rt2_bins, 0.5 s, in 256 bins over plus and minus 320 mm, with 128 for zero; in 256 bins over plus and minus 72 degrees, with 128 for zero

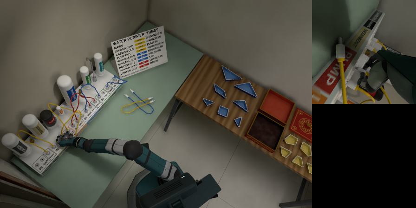R 659 419 77, 94 -2 -33, 2 100 1, 2, tips 17 34 106, 18 57 108, 6 45 63. Base. Camera -12 351 1580, 32 -33 -89, -56 -82 11

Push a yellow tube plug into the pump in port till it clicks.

0 126 127 126 131 148 123 255 128 128 128 128 128 128 128 128 128 128 128 128
